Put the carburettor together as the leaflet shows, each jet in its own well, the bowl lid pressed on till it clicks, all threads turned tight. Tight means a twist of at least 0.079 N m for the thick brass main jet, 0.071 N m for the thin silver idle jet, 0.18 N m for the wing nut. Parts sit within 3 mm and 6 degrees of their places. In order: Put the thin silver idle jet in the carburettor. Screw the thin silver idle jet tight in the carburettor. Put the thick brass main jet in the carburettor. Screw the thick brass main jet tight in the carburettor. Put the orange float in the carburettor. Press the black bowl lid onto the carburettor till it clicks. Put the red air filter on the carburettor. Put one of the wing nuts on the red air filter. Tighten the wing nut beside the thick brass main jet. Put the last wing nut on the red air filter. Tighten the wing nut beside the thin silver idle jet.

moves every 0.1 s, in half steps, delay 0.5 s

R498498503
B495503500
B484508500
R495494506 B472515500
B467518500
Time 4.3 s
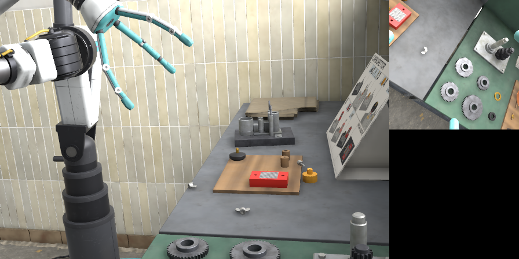C515 R481534488566573485488491401175t500404700i583548700m417548700e365527467

B473515500
B486507500
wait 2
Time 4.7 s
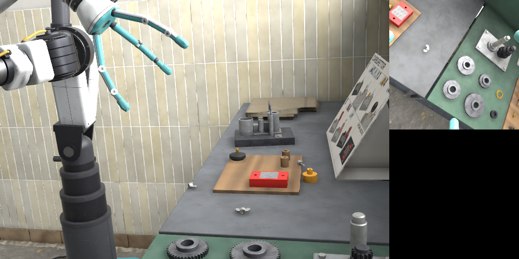C515 R475534491566573485488491401175t500404700i583548700m417548700e359526471

hold
hold
hold
hold
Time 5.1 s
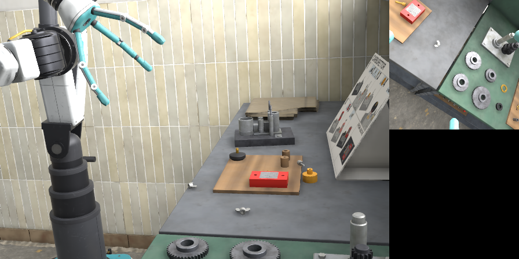C515 R468533498567573485488490401175t500404700i583548700m417548700e352526476

hold
hold
hold
hold
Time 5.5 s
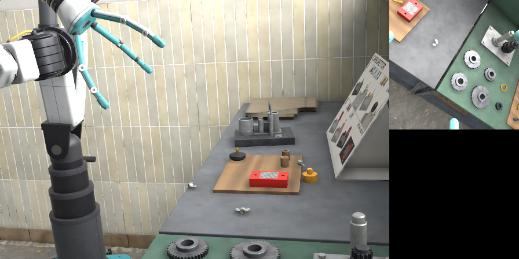C515 R468534495566573485488491401175t500404700i583548700m417548700e352527475

R539510505517518501500t500505500i496498500m504498500
R581524506532536501500t500510500i491495500m509495500
R615534507543552503500t500512500i490494500m510494500
R628540507548558504500t500511500i491494500m509494500
R628540510549562502500t500511500i491495500m509495500
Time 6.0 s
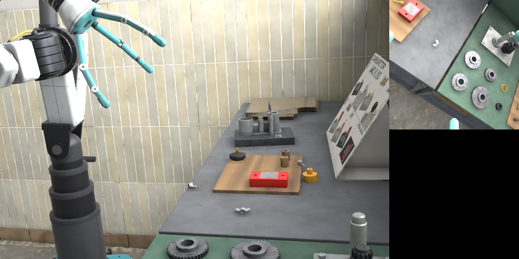C515 R468534496566573485488491401175t500404700i583548700m417548700e352527475

R627540512549564502500t500511500i490495500m510495500
R625542518549568502500t500511500i490495500m510495500
R620544524549572502500t500511500i491494500m510494500
R612546535549576502500t500511500i491494500m509494500
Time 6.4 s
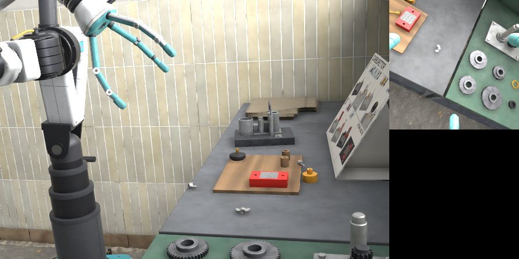C515 R480538496563577485469507405155t500416700i573542700m427542700e369521468

R606548546549582502500t500511500i490494500m510494500e644520509
R599552558550588503500t500511500i490495500m510494500
R593554569552594504500t500511500i490495500m510494500
R586558578552600504500t500511500i490494500m510494500
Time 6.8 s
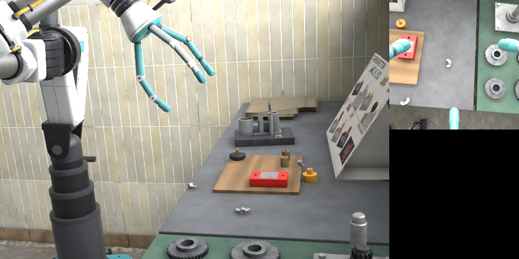C515 R501545498556582486438530427126t500431700i560535700m440535700e396523464

R581562585550606503500t500512500i490494500m510494500
R579562588548610504500t500512500i490494500m510494500
R578562592546612505500t500512500i489494500m511494500
R578564592544614506500t500512500i489494500m511494500
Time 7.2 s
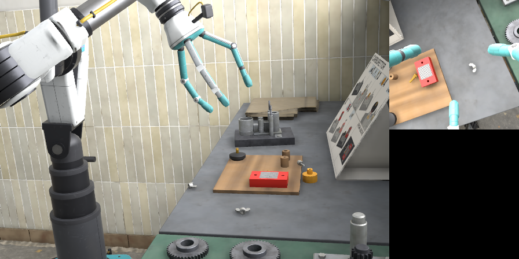C515 R518554505547587487414543472097t500446700i548528700m452527700e421526466

R578564592541616506500t500513500i489494500m511494500e615530577
R578564592535616507500t500513500i489494500m511494500
R575564593532616507500t500511500i489493500m511494500e602518588
R575564593528618506500t500506500i495497500m505497500e597514594
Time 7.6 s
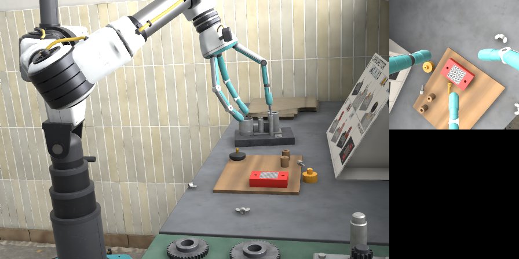C515 R531564518537592487415539536067t500462700i535520700m465520700e444531475

R576562591524620505500t500503500i495497500m504497500e590514599
R578562592521620506500t500506498i493496498m507496498e587518610
R578564592518620506500t500501500i498499500m502499500
R578566592515620507500t500499500
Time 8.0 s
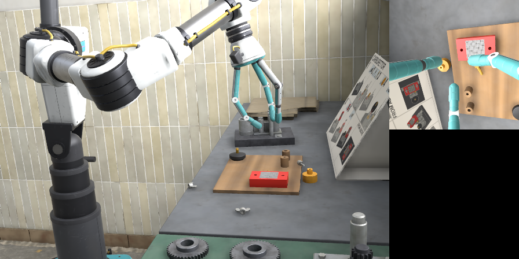C515 R543575532525596489455522586034t500479700i521513700m479512700e463535489

R572562587510614507500
R550544563506584505500
hold
R507506513
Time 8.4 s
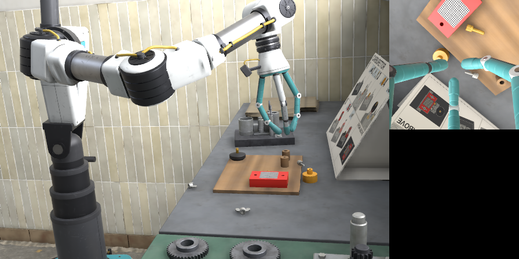C515 R555586546513599489518508598016t500486699i513507699m487507699e478538506

hold
hold
hold
R494522501
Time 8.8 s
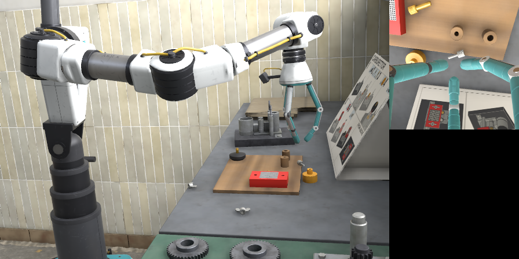C515 R565596559502600491568506573020t500484699i514509700m486508700e487539523

R490548500500502500500
R486568499
R487570497498502499500
R488558499498502499500
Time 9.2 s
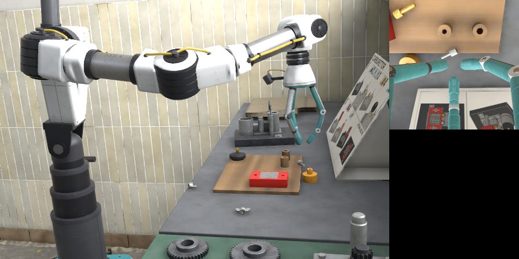C515 R566596560502600491571505570020t500484699i515509700m486508700e487539524

R493546500
R496528502
hold
hold
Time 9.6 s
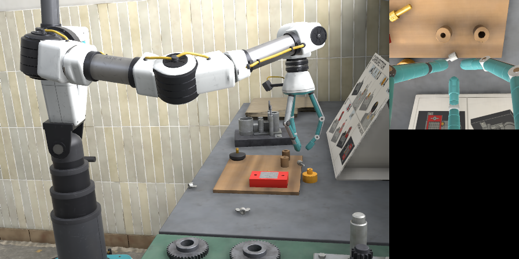C515 R565604559502600491572505569020t500484699i515509700m486508700e485544522

hold
hold
hold
hold
